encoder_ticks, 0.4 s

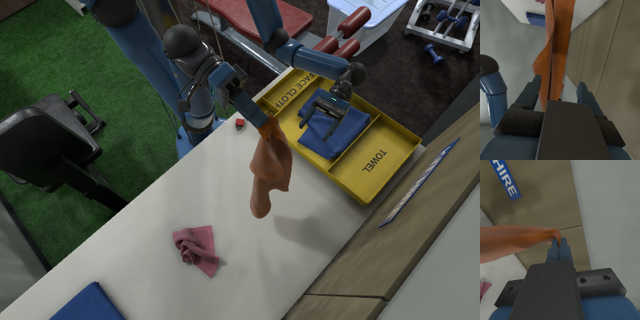R joints -2 36 145 0 -107 -82, 569 -199 691, 96 4 -28, 28 -13 95, 5. L joints 2 23 85 77 -89 105, 597 19 406, 13 -97 -20, 99 12 6, 72. Torso joints 842. Base. Camera 781 -435 1206, -32 26 -91, 70 71 -4
2028,2457,3697,2052,832,1114,5,2074,2310,3017,2928,1037,3246,72,842,0,0,2048

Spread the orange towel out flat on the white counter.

2028,2458,3699,2053,830,1113,0,2055,2369,2908,2967,1053,3234,72,842,0,0,2048
